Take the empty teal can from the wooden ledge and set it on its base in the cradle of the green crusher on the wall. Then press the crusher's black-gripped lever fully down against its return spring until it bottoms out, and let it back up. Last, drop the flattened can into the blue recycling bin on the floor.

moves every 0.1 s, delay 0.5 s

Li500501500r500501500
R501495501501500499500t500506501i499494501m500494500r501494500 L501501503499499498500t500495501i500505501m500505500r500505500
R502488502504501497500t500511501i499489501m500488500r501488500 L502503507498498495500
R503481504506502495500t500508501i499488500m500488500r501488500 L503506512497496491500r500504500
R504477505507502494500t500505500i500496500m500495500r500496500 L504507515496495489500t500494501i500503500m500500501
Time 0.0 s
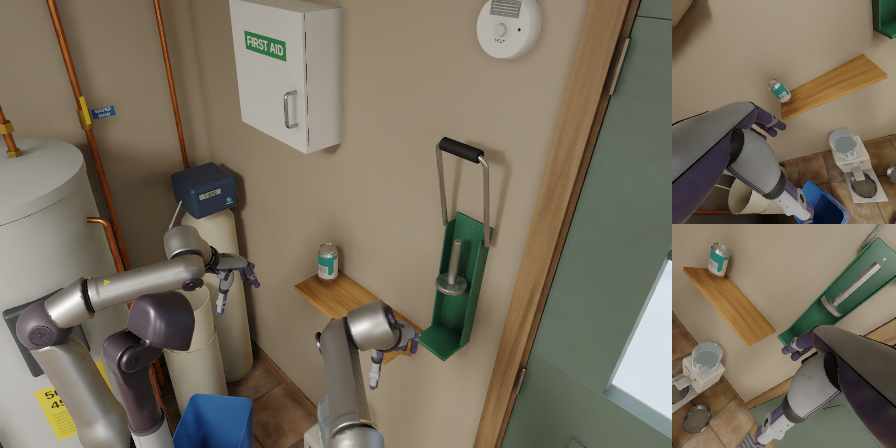C533 R525704430500600500552500585106t516488636i528615637m505616638r482616634 L436704485500600499448499415106t517512636i528385637m506384638r482384634

R505472506508502493500t500504500i500497500m500496500r500497500 L505509518496494487500t499500500i500501500m500501500
R507469506509502492500t500505500m500499500r500498500 L506510520496493485500t500501500
R507465507511502492500t500514501i499492501m500495500 L506511523495492484500i500499500
R507464508512502491500t500501500i500501500m500499500 L507511523495492484500
R507463508511502491500t500509500i500496500m500496500 L507512523496492484500
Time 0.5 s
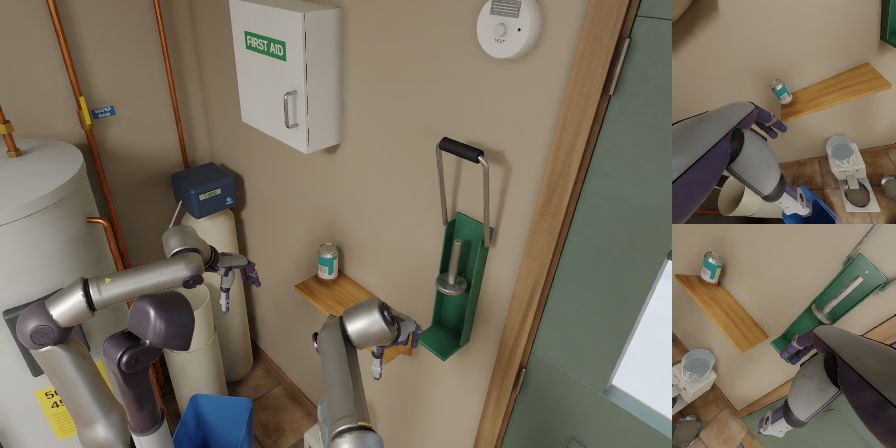C533 R527697432507600507554490584089t517497637i527603638m506604638r483604634 L437706489512599495452501412100t517506637i528391638m506389638r483389634

R507463508511503491500t500494499i500502499m500501500 L507512523497492484500
R507464508512503490500 L507513523497491484500
R507464508512502490500 L507512523497491484500
R507464508511502491500i500501500 L507513524497491484500
R507464509511503491500 L508513524497491485500
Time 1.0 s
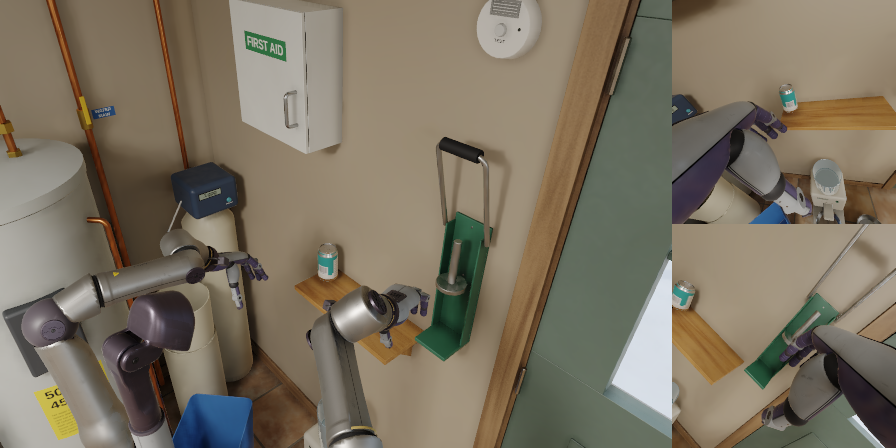C533 R532675437525593527553464576076t517507637i527599639m506600638r484602634 L443712502544589489467505406101t517507637i528390638m505390638r483389634

R507464509512503490500 L508513524497490485500
R508465509512502490500 L508514523498490485500
R508465508512503490500 L508514524498490484500
R507465509511503491500 L508514525498490485500
R507465509511502491500 L508514525499489485500
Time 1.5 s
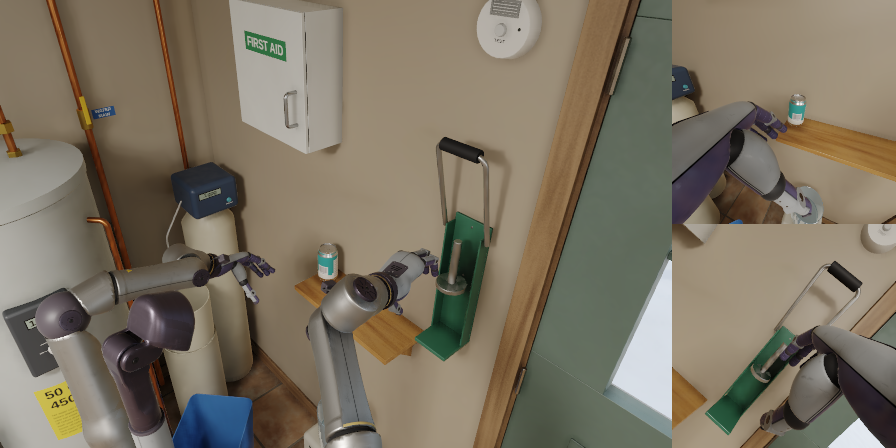C533 R536657442540581542549442565083t517502637i527601638m505602638r484602634 L448717514567574493483505402101t517507637i528390638m505390638r483389634

R508465509512502490500 L509515525500489485500
R508466509512503490500 L510515525500488486500
R508467510511503491500 L511516526500488486500
R508469508510502491500 L511514524501488486500
R507471508510502492500 L510515523502488487500
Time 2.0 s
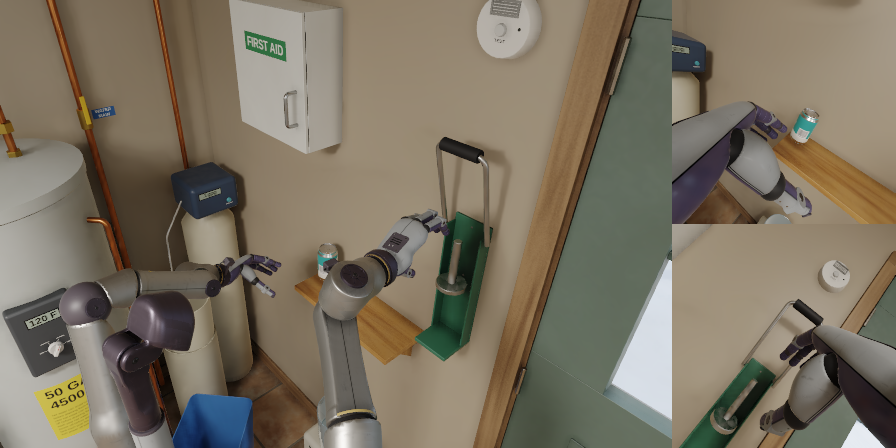C533 R541634448557560557538420546083t517501637i527601638m505602638r484602634 L455725529587549507506503400101t517507637i528390638m505390638r483389634

R506473508509502493500 L510513522503489489500
R506476508508502493500 L510512520503490490500
R506479506508502493500 L509510517503491491500
R505481505507501494500 L508509514502491493500
R504483505506501496500 L507507512502492494500
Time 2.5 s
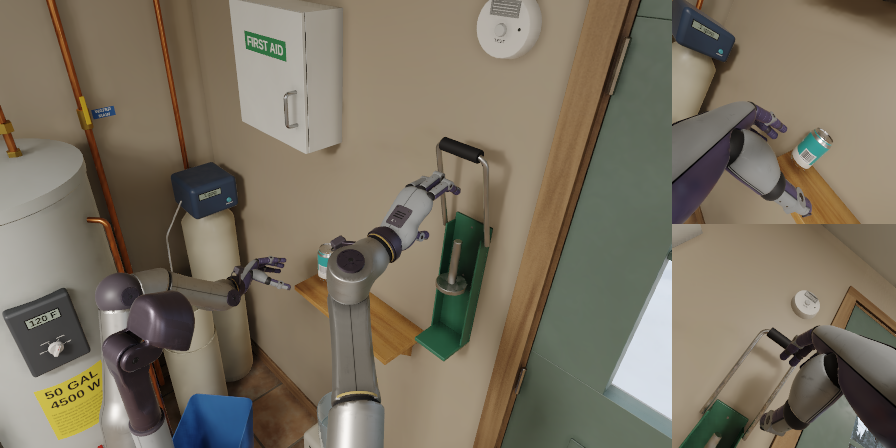C533 R545616453567539563526408528083t517501637i527601638m505602638r484602634 L461732543593526527528500404101t517507637i528390638m505390638r483389634

R504485504505501496500 L506506510503494495500
R502490503503501497500 L503504507502496497500
hold
R500499500501500499500
hold
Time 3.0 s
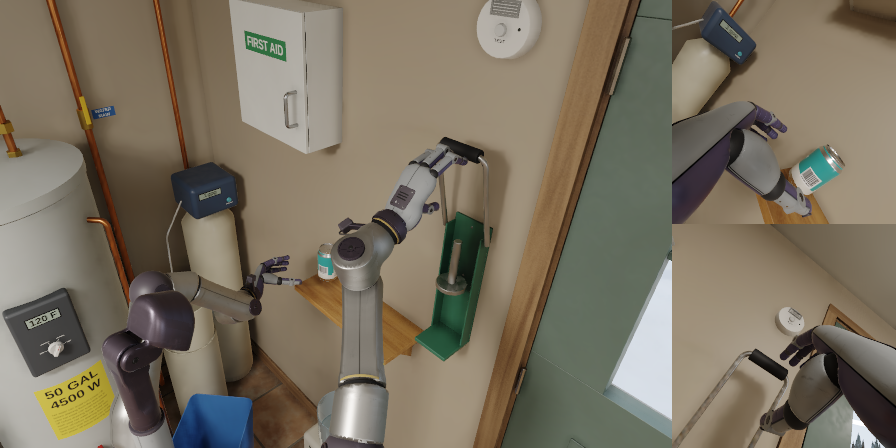C533 R548605456572524565518403516083t517501637i527601638m506602638r484602634 L465736552590511543543500410101t517507637i528390638m506390638r483389634

hold
L502500501
L512501506t500495500i500504500m500505500r500505500
L523501512
L531500515i500504500m500505500r500505500
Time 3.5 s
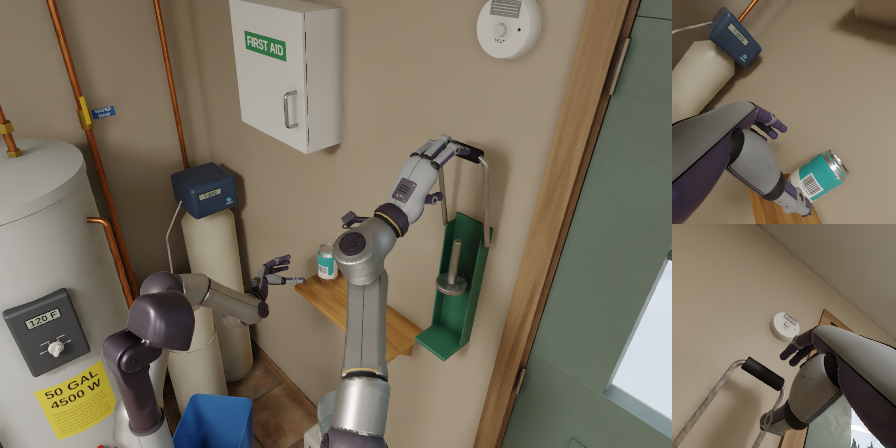C533 R548603456573520565515402514083t517501637i527601638m505602638r484602634 L466737553589509545545500411101t517507637i528390638m506390638r483389634

L533500517t500497500i500504500m500505500r500505500
L532501516t500496500i500504500m500505500r500505500
L528500514t500496500i500504500m500505500r500505500
L523500512t500496500i500504500m500505500r500505500
L520501510t500496500i500504500m500505500r500505500
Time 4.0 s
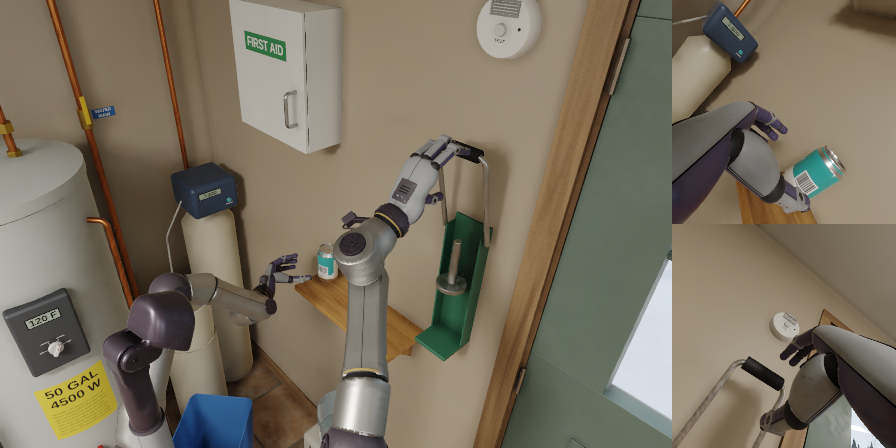C533 R548603456573520565515402514083t517501637i527601638m506602638r484602634 L475737558589509545545500411091t517502637i527394638m505395638r483394634

L516500508t500496500i500504500m500505500r500505500
L511500505t500496500i500504500m500505500r500505500
L505500503t500496500i500504500m500505500r500505500
Lt500496500i500504500m500505500r500505500
Lt500496500i500504500m500505500r500505500
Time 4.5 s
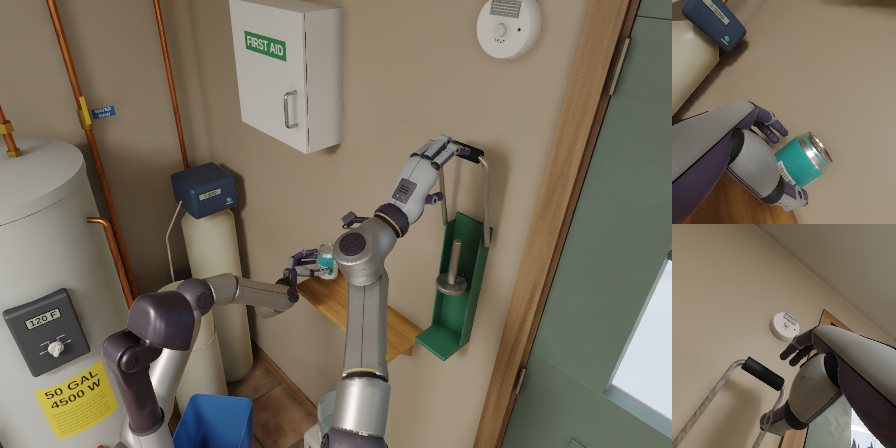C533 R548603456573520565515402514083t517501637i527601638m506602638r484602634 L490737565589509544545500411079t517497637i527401638m506402638r484401634

Lt500496500i500504500m500505500r500505500
Lt500496500i500504500m500505500r500505500
Lt500501500i500504500m500501500r500505500
Li500504500r500505500
Li500505500m500499500r500499500
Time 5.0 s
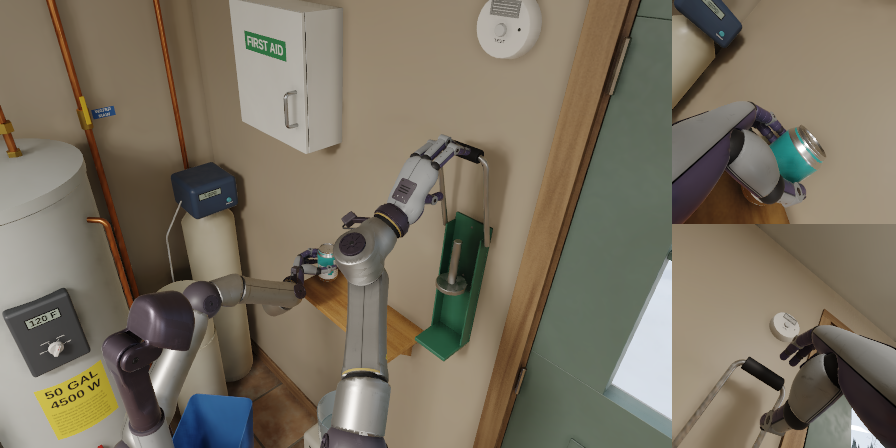C533 R548603456573520565515402514083t517501637i527601638m505602638r484602634 L493737566589509545545500411067t517491637i526406638m506410638r485409634

Li500505500
Li499505500r500498500
Lt500496500i500502500m500502500r500501500
Lt500490500i500503499m500503499
Lt500485499i500506499m500505499r500502500
